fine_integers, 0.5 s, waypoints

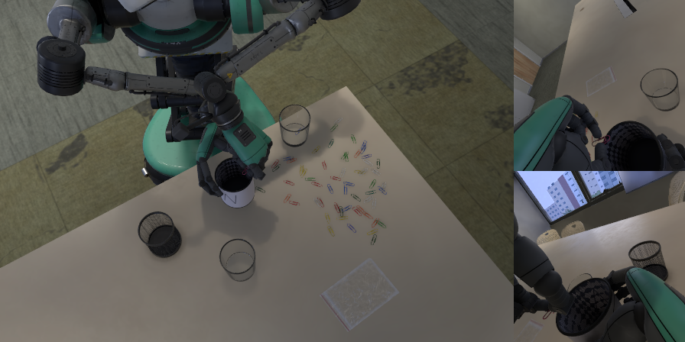R 566 152 140, 67 60 -43, 67 -75 -1, 78, tips 15 0 124, 21 93 126, 4 94 125, -12 90 122, -27 89 109. L 571 192 187, 1 0 -100, -72 -69 -1, 1, tips 17 -34 107, 19 -56 108, 7 -45 65, -10 -42 58, -22 -41 52. Camera 1055 248 1145, -45 -4 -89, 3 100 -6
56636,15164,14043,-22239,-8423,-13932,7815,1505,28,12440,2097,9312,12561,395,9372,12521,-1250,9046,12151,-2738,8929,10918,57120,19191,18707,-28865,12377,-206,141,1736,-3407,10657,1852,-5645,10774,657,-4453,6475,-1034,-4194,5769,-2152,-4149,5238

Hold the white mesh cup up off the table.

56641,15138,14039,-22298,-8287,-14014,6360,1515,1009,12496,2093,8897,12624,406,9166,12525,-1238,8838,12160,-2710,9016,10862,56454,15267,18438,-28252,13910,12,65,1792,-3868,10407,1949,-5192,10560,655,-4462,6478,-1016,-4190,5776,-2038,-4055,5307
